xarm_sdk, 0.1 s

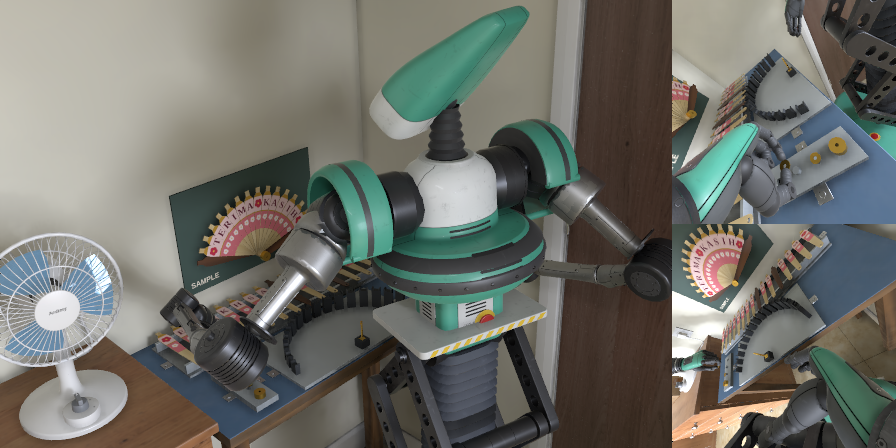R 180 -84 108, -17 96 -23, 85 2 -53, 96, tips 15 -12 123, 21 106 124, 4 106 125, -13 107 122, -28 104 102. L 298 366 45, -2 0 -100, -32 95 0, 5, tips 18 -32 107, 18 -60 108, 7 -43 68, -9 -41 62, -21 -40 55. Base. Camera -1054 721 1015, 82 -38 -42, -44 -90 -6
right.set_servo_cartesian([180.4, -84.4, 107.9, -113.8, -55.0, 29.8])
right.set_gripper_position(850)
right.move_thumb(14.9, -12.1, 123.1)
right.move_index(21.1, 105.7, 124.2)
right.move_middle(3.9, 106.4, 125.3)
right.move_ring(-12.5, 106.7, 121.6)
right.move_little(-28.2, 104.4, 102.2)
left.set_servo_cartesian([298.2, 365.5, 45.2, 179.9, -0.9, -161.3])
left.set_gripper_position(43)
left.move_thumb(17.6, -31.8, 106.9)
left.move_index(18.1, -59.8, 108.0)
left.move_middle(6.6, -43.5, 68.2)
left.move_ring(-9.5, -40.6, 61.5)
left.move_little(-21.2, -40.1, 55.4)
base.move(0.0, 0.0, 0.0)

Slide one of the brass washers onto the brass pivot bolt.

right.set_servo_cartesian([180.5, -84.6, 107.8, -114.0, -54.9, 30.0])
right.move_index(21.1, 105.6, 124.2)
right.move_ring(-12.6, 106.7, 121.6)
left.set_servo_cartesian([298.6, 352.8, 72.4, 179.9, -1.0, -161.4])
left.set_gripper_position(9)
left.move_thumb(17.4, -34.0, 105.0)
left.move_index(18.1, -56.3, 106.4)
left.move_middle(6.5, -43.4, 68.9)
left.move_ring(-9.6, -40.8, 61.4)
left.move_little(-21.3, -40.0, 56.0)
